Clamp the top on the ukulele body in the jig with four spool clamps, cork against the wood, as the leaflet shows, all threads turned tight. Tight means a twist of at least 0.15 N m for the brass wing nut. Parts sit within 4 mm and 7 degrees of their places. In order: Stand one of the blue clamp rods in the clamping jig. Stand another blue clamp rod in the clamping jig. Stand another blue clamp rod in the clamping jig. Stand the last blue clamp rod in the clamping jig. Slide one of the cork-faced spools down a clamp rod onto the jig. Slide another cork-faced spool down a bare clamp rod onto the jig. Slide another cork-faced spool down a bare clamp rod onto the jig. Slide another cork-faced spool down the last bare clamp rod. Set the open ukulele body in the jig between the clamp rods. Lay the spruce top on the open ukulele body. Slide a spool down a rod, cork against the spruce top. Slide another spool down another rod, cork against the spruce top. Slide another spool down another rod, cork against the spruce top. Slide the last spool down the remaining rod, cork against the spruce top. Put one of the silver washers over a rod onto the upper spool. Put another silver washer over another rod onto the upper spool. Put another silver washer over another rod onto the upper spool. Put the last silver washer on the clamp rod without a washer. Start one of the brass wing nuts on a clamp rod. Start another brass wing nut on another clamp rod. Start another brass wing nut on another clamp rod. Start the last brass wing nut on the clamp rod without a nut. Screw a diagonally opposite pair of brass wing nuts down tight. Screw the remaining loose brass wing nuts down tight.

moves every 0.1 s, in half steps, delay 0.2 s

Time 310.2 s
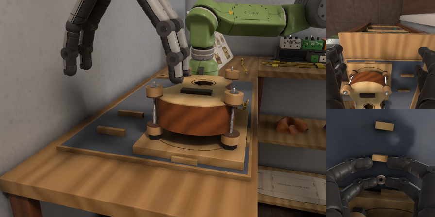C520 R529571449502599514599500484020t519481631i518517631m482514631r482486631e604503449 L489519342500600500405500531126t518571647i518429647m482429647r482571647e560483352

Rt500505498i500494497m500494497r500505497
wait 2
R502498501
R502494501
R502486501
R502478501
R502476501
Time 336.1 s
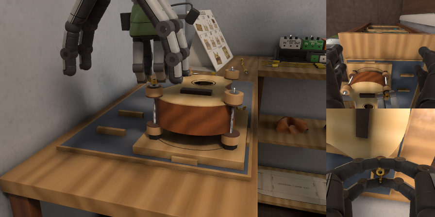C520 R497537388506600503476504403000t519492629i518505629m482507630r482493630e563472420 L489519342500600500405500531126t518571647i518429647m482429647r482571647e560483352

hold
hold
hold
R503500503501500502500t500501500i500498499m500496498r500504498
R503500503501502502500t500499500i500499500m500499500r500501500
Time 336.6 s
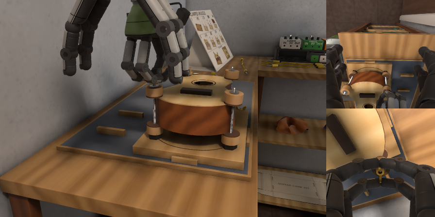C520 R497537388507600499434504425000t519492629i518505629m482507630r482493630e563473421 L489519342500600500405500531126t518571647i518429647m482429647r482571647e560483352

R505500503500500500500i500501500m500501500r500499500
R504500501t500498500i500502500m500501500r500498500
R502498501t500498500i500503500m500502500r500498500
R503492503t500497500i500503500m500503500r500497500
R506472507t500492501i500510501m500509500r500492500
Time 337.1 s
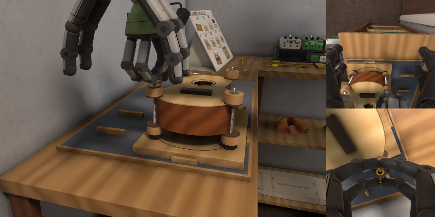C520 R497537388507600500433504426000t519490629i518506629m482508630r482491630e563473421 L489519342500600500405500531126t518571647i518429647m482429647r482571647e560483352

R512456515499498502500t500494501m500508500r500493500
R529460546499494502500
R545480577500490500500
R554494596500490500500
R554502598501488502500
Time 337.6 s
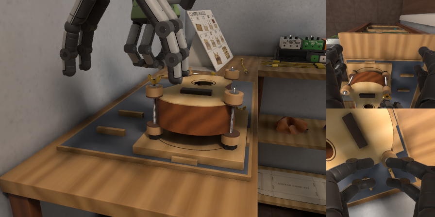C520 R500530394506600499435503424017t519483630i518516630m482517630r482484630e566478424 L489519341500600500405500531126t518571647i518429647m482429647r482571647e561483352

R554506596502488501500
R551506594502488499500
R551506594502490499500
R554506596502488499500
R554508596502488499500
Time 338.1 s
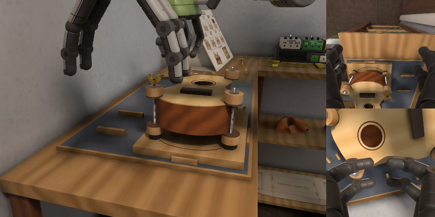C520 R514530419504600499444501417018t519483630i518517630m482517630r482483630e581490438 L489519342500600500405500531126t518571647i518429647m482429647r482571647e560483352

R552510596502488501500
R551526592502488501500
R547540587500488500500
R544554582500490500500
R543558580502490501500
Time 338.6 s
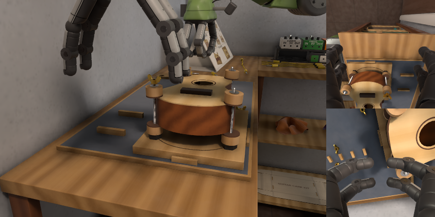C520 R527535442502600500453501412018t519483630i518517630m482517630r482483630e597495448 L489519342500600500405500531126t518571647i518429647m482429647r482571647e560483352

R545562577502488501500
R542560576501488502500
R542560576501488502500
R542560574501490502500
R534558559501492502500
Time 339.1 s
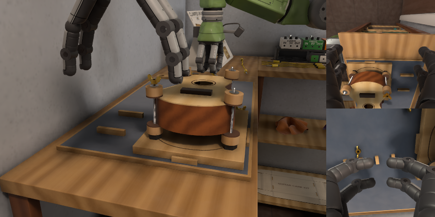C520 R538550463500600500462500408018t519483630i518517630m482517630r482483630e611504454 L489519342500600500405500531126t518571647i518429647m482429647r482571647e560483352

R525554541
R511532520
hold
R502498499500498500500
hold
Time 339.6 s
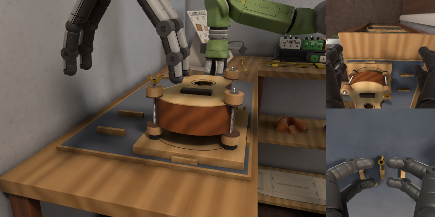C520 R544562474500600499466499406018t519483630i518517630m482517630r482483630e618509455 L489519342500600500405500531126t518571647i518429647m482429647r482571647e560483352

hold
R502512499502522499500
R502524499502540499500
R502530499501532502500
R502530499
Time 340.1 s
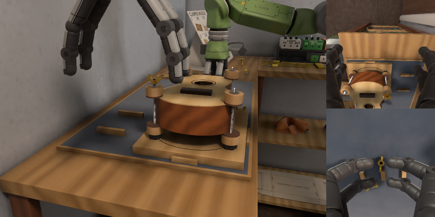C520 R544564474500600500458500409018t519483630i518517630m482517630r482483630e618509455 L489519342500600500405500531126t518571647i518429647m482429647r482571647e560483352

R502520499
hold
R502498499500500500500
hold
hold
hold
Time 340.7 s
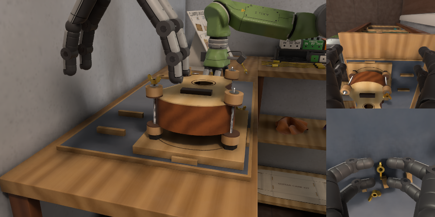C520 R544569474500600500449500414018t519483630i518517630m482517630r482483630e619511455 L489519342500600500405500531126t518571647i518429647m482429647r482571647e560483352

hold
Rt500506500i500495500m500496500r500505500
hold
Rm500496500
Rt500503500i500495500m500495500r500505500
Rt500503500i500495500r500505500
Ri500495500m500496500
Rt500504500i500495500m500495500r500505500
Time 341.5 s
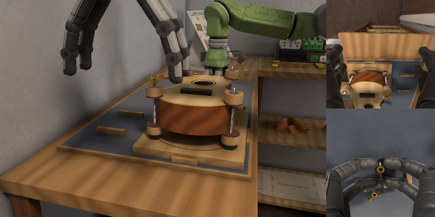C520 R544569474500600500449500414007t519489630i518512630m482513630r482488630e619511455 L489519342500600500405500531126t518571647i518429647m482429647r482571647e560483352

Rt500504500i500496500r500505500
R502490499t500504500m500495500
R501470498t500500499i500498499m500499499r500501499
R501452481500482500500t500501497i500494496m500495496r500504496
R500442451500448500500t500503496i500492494m500493495r500507495
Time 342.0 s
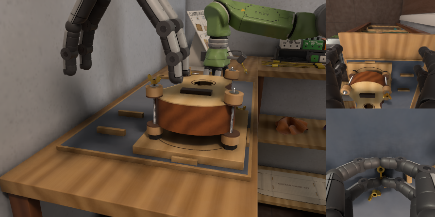C520 R544568473500600500449500414000t519493631i518507631m482508631r482494631e619511455 L489519342500600500405500531126t518571647i518429647m482429647r482571647e560483352

R497436426500422500500t500503497i500494496m500495496r500506496
R497434416500412500500t500504498i500494496m500494496r500507496
R496434412499410498500i500493496m500493496
R496434414499408498500t500505497i500492495r500508495
R496432414499408498500
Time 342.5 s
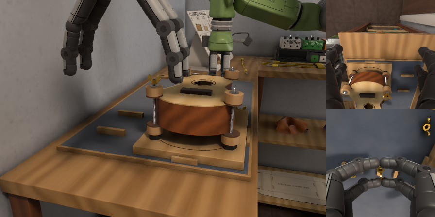C520 R543553460499600500495500400000t519492630i518506630m482508630r482493630e619507453 L489519342500600500405500531126t518571647i518429647m482429647r482571647e560483352

R497434416498408501500
R496440412498410501500
R496450406499408498500
R497462402499410498500
R496474398498410501500
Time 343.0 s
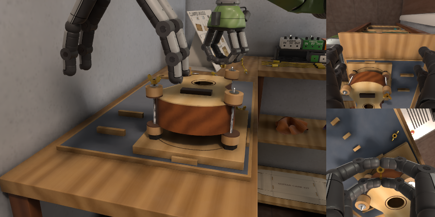C520 R541537437499600500571501429000t519492630i518506631m482508630r482493630e614497449 L489519342500600500405500531126t518571647i518429647m482429647r482571647e560483352

R495484394498408501500
R495490394498408501500
R495490394498410501500
R495490394498410501500
R495492394498410501500
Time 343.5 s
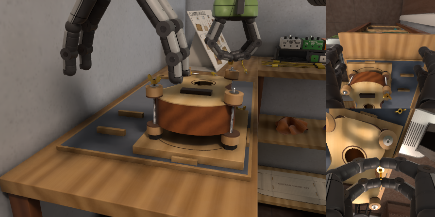C520 R540530409500600501600500505000t519492630i518506631m482508630r482493630e606489441 L489519342500600500405500531126t518571647i518429647m482429647r482571647e560483352

R495492394498410501500
R496494404498420501500
R495498419496436501500
R498502445496458501500
R500502477
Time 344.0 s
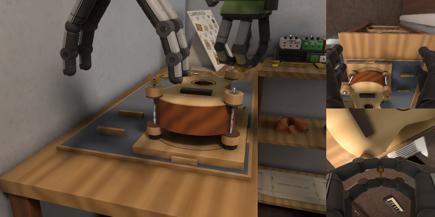C520 R538528382501600501566499575000t519492630i518506631m482508630r482493630e597482427 L489519342500600500405500531126t518571647i518429647m482429647r482571647e560483352

R499500498t500503498i500493496m500494496r500507496
R501498504i500495497m500495497r500506497
hold
Rr500506496
hold
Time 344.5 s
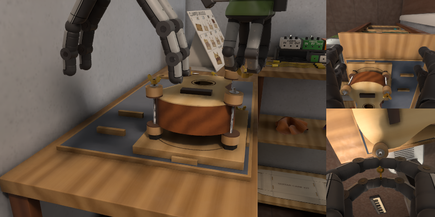C520 R537529374500600500551500586000t519492630i518506631m482508630r482493630e595480423 L489519342500600500405500531126t518571647i518429647m482429647r482571647e560483353

R500500500
hold
hold
hold
R490508509
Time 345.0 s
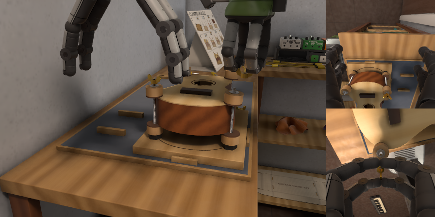C520 R537529374500600500551500586000t519492630i518506631m482508630r482493630e595481423 L489519342500600500405500531126t518571647i518429647m482429647r482571647e560483352

R481518515
R485524514
R492520508
hold
hold
